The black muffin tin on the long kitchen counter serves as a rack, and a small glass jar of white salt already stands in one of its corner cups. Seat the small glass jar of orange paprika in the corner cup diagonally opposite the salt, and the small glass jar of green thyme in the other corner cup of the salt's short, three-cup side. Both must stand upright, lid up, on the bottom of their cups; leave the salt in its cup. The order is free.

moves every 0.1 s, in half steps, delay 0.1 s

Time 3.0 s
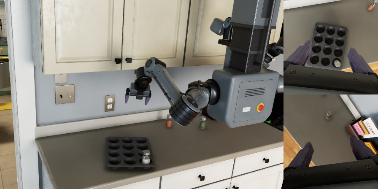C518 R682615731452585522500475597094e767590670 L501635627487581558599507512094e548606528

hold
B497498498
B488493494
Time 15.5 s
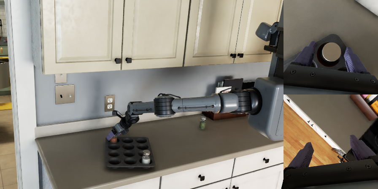C518 R743615688456585530516475595094e817590614 L470706670449578537558500581081e534621581

L539440472
L535446476
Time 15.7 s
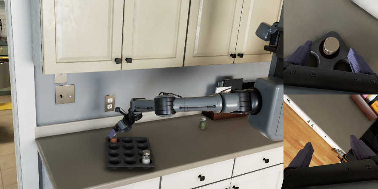C518 R743615688456585530516475595094e817590614 L474699667449578537558500581093e534618575

L526462481
L512482492
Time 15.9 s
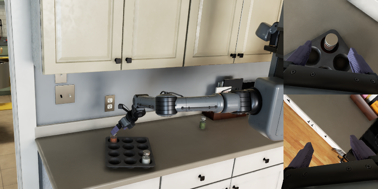C518 R743615688456585530516475595094e817590614 L478693664449578537558500581093e535615570

hold
hold
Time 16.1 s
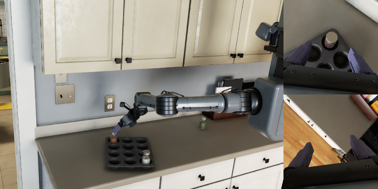C518 R743615688456585530516475595094e817590614 L479691663449578537558500581093e535615568

hold
hold
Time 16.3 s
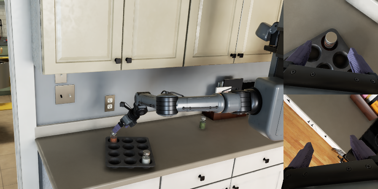C518 R743615688456585530516475595094e817590614 L479691663449578537558500581093e535615568

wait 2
L500502497
hold
L500500500
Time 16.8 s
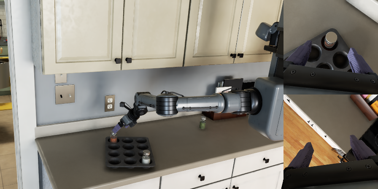C518 R743615688456585530516475595094e817590614 L479691663449578537558500581093e535615568

hold
L503498503
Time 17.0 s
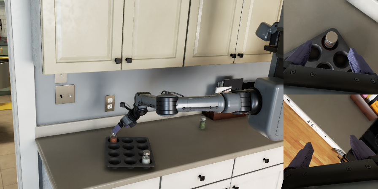C518 R743615688456585530516475595094e817590614 L480691663449578537558500581093e535615568

L523496512500504500500
L548492525500508500500
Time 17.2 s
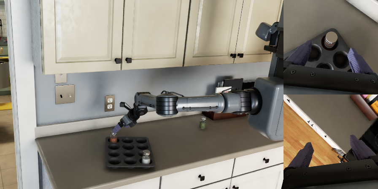C518 R743615688456585530516475595094e817590614 L480691663449578537558500581093e535615568

L568488537500510500500
L581486546500512500500
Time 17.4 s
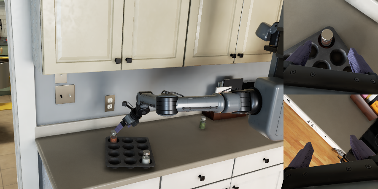C518 R743615688456585530516475595094e817590614 L485690665450578538561500579093e535615568

L591488551500512500500
L595488550500514500500
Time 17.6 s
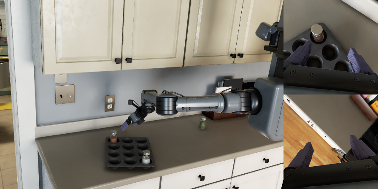C518 R743615688456585530516475595094e817590614 L494689670452578541564500577093e535615570

L598488551499516498500
L598490551499516498500
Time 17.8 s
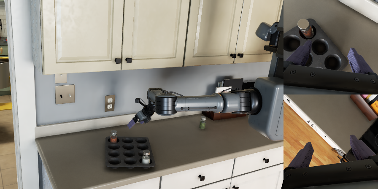C518 R743615688456585530516475595094e817590614 L504687676454578543568500573093e534616573

L599492552500516500500e496504548
L598494551500518500500
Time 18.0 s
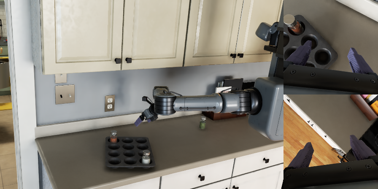C518 R743615688456585530516475595094e817590614 L515686682457578545573500569093e534617577

L598494551500518500500
L600496549499518498500
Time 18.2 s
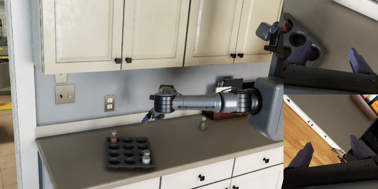C518 R743615688456585530516475595094e817590614 L526685687460578548577500564093e533617583

L601496551499518498500
L598496551500518500500
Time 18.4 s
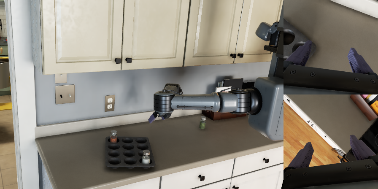C518 R743615688456585530516475595094e817590614 L537685693463578551581500558093e534619589

L600498549500518500500e512508573
L600500549499518498500e515504576
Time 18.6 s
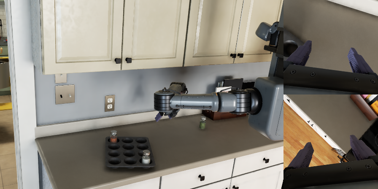C518 R743615688456585530516475595094e817590614 L548684698467578553585500553093e534620597

L598500551499518498500e522508578
L598502551500518500500e528508579
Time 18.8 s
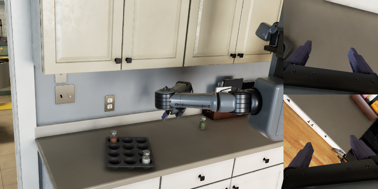C518 R743615688456585530516475596094e817590614 L559684704471578555588500547093e536621605

L599502552500518500500
L599504552500516500500
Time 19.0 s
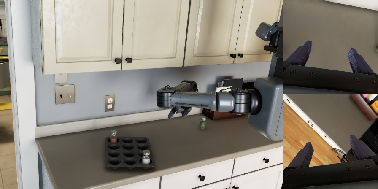C518 R743615688456585530516475595094e817590614 L570685709475578557591500541093e539622614

L596506552500516500500
L596508552499516498500
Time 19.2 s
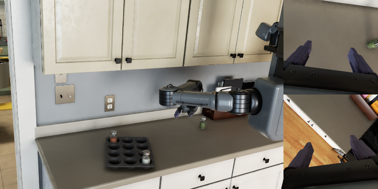C518 R743615688456585530516475595094e817590614 L581685715478578558594500535093e543623623

L595510553499516498500
L595512556500516500500
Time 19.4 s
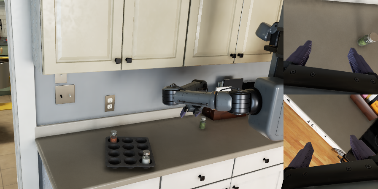C518 R743615688456585530516475595094e817590614 L591686721482579559596500529093e548624631

L591516554500514500500
L585518554500512500500
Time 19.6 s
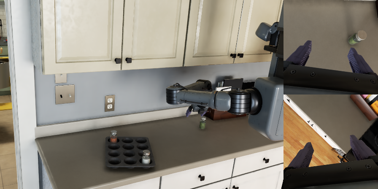C518 R743615688456585530516475595094e817590614 L602687727486579560597500523093e554626639

L574520553502510499500e554508548
L561522548502506499500e551506541
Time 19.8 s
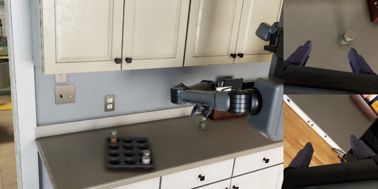C518 R743615688456585530516475595094e817590614 L611689733488579560598500519093e561627646

L543524542
L531524534
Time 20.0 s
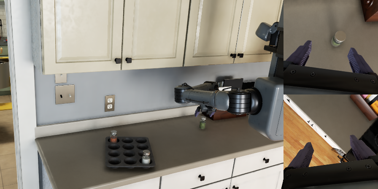C518 R743615688456585530516475595094e817590614 L618692739490579561599500516093e566628651

L516514518
L505504506
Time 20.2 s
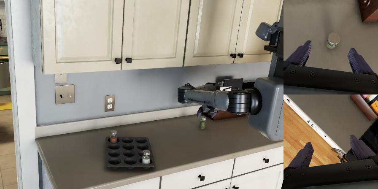C518 R743615688456585530516475595094e817590614 L622694743490579561599500516093e571629653

hold
hold
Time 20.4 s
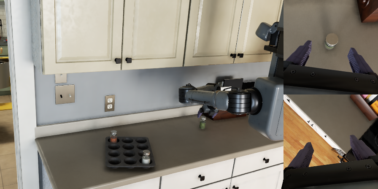C518 R743615688456585530516475595094e817590614 L623695744490579561599500516093e572629654

L497520515
L496540532
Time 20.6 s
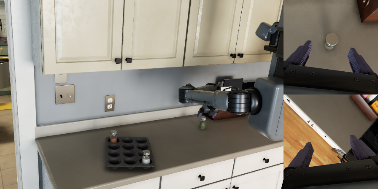C518 R743615688456585530516475595094e817590614 L623695744490579561599500516093e572629654

L497548537
L498546535
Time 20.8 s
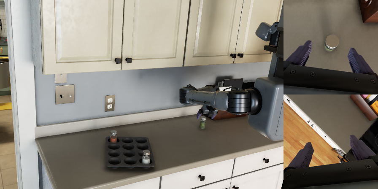C518 R743615688456585530516475595094e817590614 L622699747490579561599500516093e573631655

L497542531
L498534525500502500460
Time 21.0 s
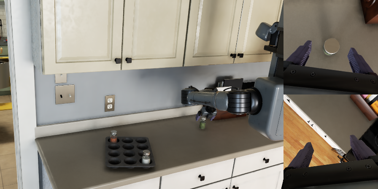C518 R743615688456585530516475595094e817590614 L622705751490579561599500516093e576633656

L496524519500502500460
L496518514500500500460
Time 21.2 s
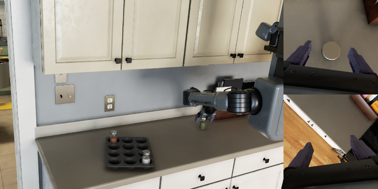C518 R743615688456585530516475595094e817590614 L622708754491579561599500515093e579634657

L499510508
L501504502500500500460
